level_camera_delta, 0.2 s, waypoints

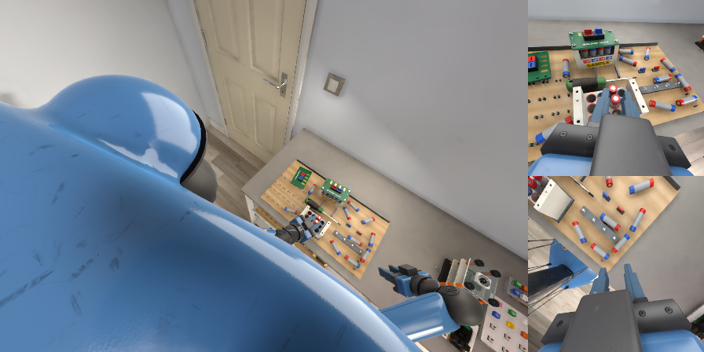R 444 719 4, -6 95 32, 98 0 18, 30. L 227 780 198, 75 50 42, 47 3 -88, 25. Base. Camera 874, 0 88 48, 100 0 0

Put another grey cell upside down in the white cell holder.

R500500500 L501476511514506509505 B500500500
